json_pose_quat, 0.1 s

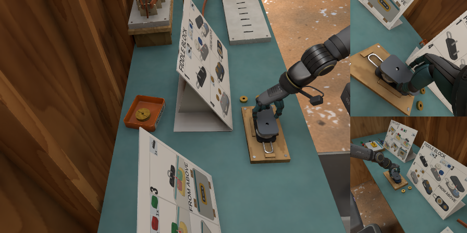R 491 84 69, -1 0 -100, 100 -2 -1, 31, tips 14 10 105, 14 69 105, 5 38 52. Base. Camera 677 622 724, 10 -65 -76, -99 -2 -12
{"arm": {"position": [0.491, 0.084, 0.069], "rotation": [0.004, -0.714, -0.700, 0.001], "gripper": 0.031, "thumb": [0.014, 0.010, 0.105], "index": [0.014, 0.069, 0.105], "middle": [0.005, 0.038, 0.052]}, "base": [0.000, 0.000, 0.000]}

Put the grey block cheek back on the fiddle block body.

{"arm": {"position": [0.492, 0.081, 0.069], "rotation": [0.005, -0.715, -0.700, 0.001], "gripper": 0.016, "thumb": [0.016, 0.036, 0.100], "index": [0.015, 0.043, 0.100]}}
